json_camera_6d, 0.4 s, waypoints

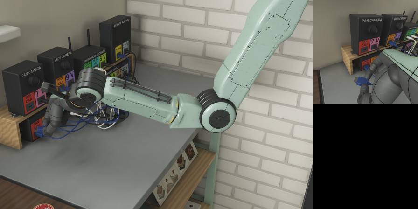R -328 77 1135, -51 82 28, -25 -44 86, 6, tips 22 38 129, 24 72 132, 8 54 75, -14 52 67. Base. Camera 707, 2 -89 -46
{"arm": {"position": [-0.328, 0.077, 1.135], "rotation": [-0.826, -0.369, -0.425, -0.245, -0.443, 0.862], "gripper": 0.006, "thumb": [0.022, 0.038, 0.129], "index": [0.024, 0.072, 0.132], "middle": [0.008, 0.054, 0.075], "ring": [-0.014, 0.052, 0.067]}, "base": [0.000, 0.000, 0.000]}

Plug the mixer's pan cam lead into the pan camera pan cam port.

{"arm": {"position": [-0.336, 0.046, 1.169], "rotation": [-0.850, -0.522, -0.075, 0.196, -0.444, 0.874], "gripper": 0.000, "thumb": [0.027, 0.068, 0.111], "index": [0.031, 0.044, 0.112], "middle": [0.008, 0.054, 0.075], "ring": [-0.013, 0.052, 0.067]}, "base": [0.000, 0.000, 0.000]}
